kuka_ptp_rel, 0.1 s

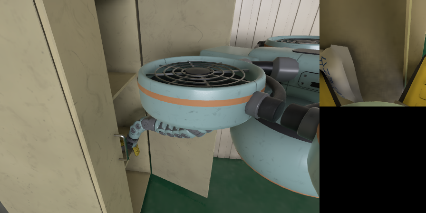R joints -56 13 20 10 -140 21 66, 675 243 484, 29 32 -90, -61 -67 -43, 87. Torso joints 324. Camera -102 519 1195, 73 -50 -47, -58 -81 -4

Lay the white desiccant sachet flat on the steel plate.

PTP_REL {A1 0.19, A2 -0.48, A3 0.16, A4 0.48, A5 0.56, A6 0.14, A7 0.75}
GRIP(87.1)
